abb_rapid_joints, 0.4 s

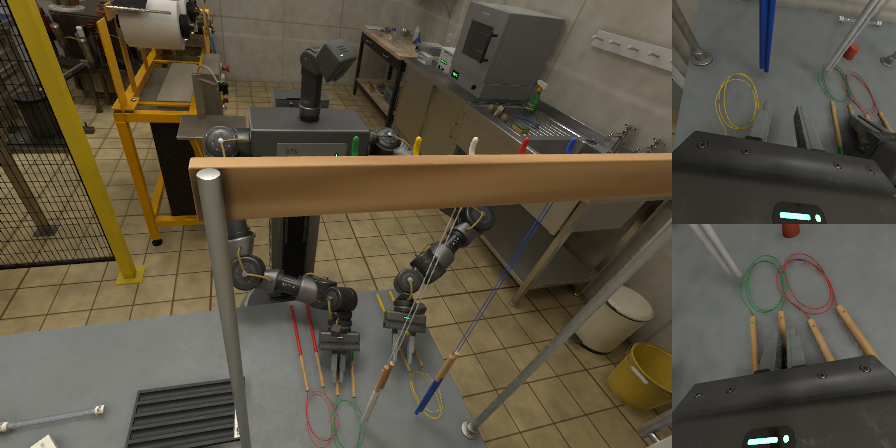R joints 44 -3 -81 74 53 -81 -143, 628 11 17, 75 -15 -64, -20 -98 0, 8. L joints 68 43 -97 107 -10 -48 -86, 636 183 79, 79 -26 -56, -31 -95 0, 30. Torso joints 693. Base. Camera 1032 -205 922, -73 26 -63, 23 96 12
T_ROB_R: MoveAbsJ [43.8,-3.0,-81.5,73.6,53.3,-80.8,-142.9], vmax, fine, tool0;
T_ROB_R: g_MoveTo 8.4;
T_ROB_L: MoveAbsJ [67.5,43.4,-96.8,107.3,-9.6,-47.6,-86.5], vmax, fine, tool0;
T_ROB_L: g_MoveTo 30.4;
Set_torso [693.1];
Set_base [0.0,0.0,0.0];

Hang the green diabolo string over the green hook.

T_ROB_R: MoveAbsJ [51.7,1.3,-91.2,84.1,61.9,-85.3,-146.9], vmax, fine, tool0;
T_ROB_R: g_MoveTo 0.4;
T_ROB_L: MoveAbsJ [67.6,43.4,-96.7,107.4,-9.9,-47.7,-86.3], vmax, fine, tool0;
Set_torso [692.2];
